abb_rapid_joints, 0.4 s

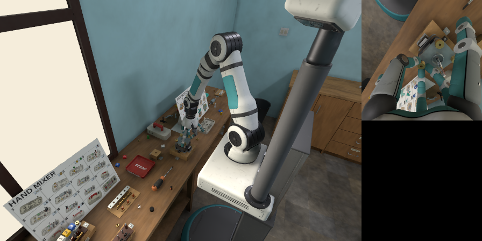R joints 26 25 130 0 25 -14, 408 -169 137, 0 0 -100, 98 -21 0, 14, tips 0 -16 146, 98 -31 141, 9 11 147, -9 11 147, -97 -32 141. Torso joints 742. Base. Camera -21 662 958, 41 -69 -60, -85 -52 2
MoveAbsJ [26.1,25.3,130.4,0.1,24.5,-14.3], vmax, fine, tool0;
g_MoveTo 14.0;
Set_thumb [0.0,-16.2,146.5];
Set_index [97.9,-31.3,140.9];
Set_middle [8.8,11.0,147.4];
Set_ring [-9.2,11.5,147.1];
Set_little [-97.3,-31.7,140.7];
Set_torso [741.5];
Set_base [0.0,0.0,0.0];

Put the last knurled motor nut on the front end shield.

MoveAbsJ [26.1,26.6,130.3,0.1,23.3,-14.4], vmax, fine, tool0;
g_MoveTo 0.0;
Set_thumb [0.0,-12.2,144.3];
Set_index [97.9,-31.2,141.0];
Set_middle [6.6,8.0,145.7];
Set_ring [-6.8,6.9,144.8];
Set_little [-97.4,-31.6,140.7];
